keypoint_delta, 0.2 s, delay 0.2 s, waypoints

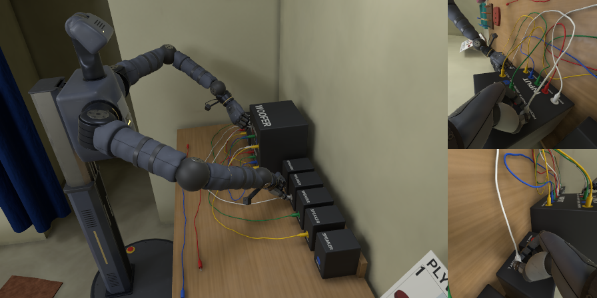R 182 865 1012, 70 71 1, -22 20 95, 0, tips 20 38 124, 16 58 126, 7 45 63, -10 43 56, -22 42 51. L 57 738 1375, 67 72 18, -5 -20 98, 0, tips 17 -38 123, 17 -58 125, 7 -45 62, -11 -43 56, -22 -41 51. Base. Camera 915, -4 53 85, 100 7 0

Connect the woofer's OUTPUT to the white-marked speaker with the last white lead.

R505503504504494488504497487t500534482i508463479m500500501r500500500l500500500 L498503500501498502501498502t503467483i506534481m500500500r500500500l501500501 B500500500
